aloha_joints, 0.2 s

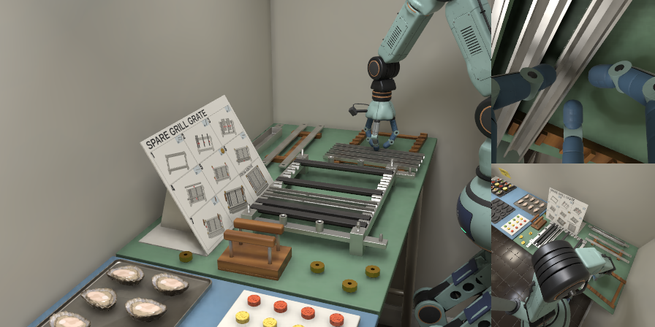R joints 42 13 126 16 36 55, 265 -241 42, 1 5 -100, -34 -94 -5, 31, tips 0 -24 145, 20 11 144, -19 11 145. Torso joints 230. Base. Camera 424 1450 664, 15 -91 -38, -99 -15 -4
[0.736, 0.233, 2.198, 0.278, 0.626, 0.954, 0.21, 0.000, -0.024, 0.145, 0.020, 0.011, 0.144, -0.019, 0.011, 0.145, 0.230, 0.000, 0.000, 0.000]

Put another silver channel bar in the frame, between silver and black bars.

[0.738, 0.236, 2.199, 0.280, 0.623, 0.949, 0.28, 0.000, -0.028, 0.147, 0.024, 0.014, 0.147, -0.024, 0.014, 0.147, 0.230, 0.000, 0.000, 0.000]
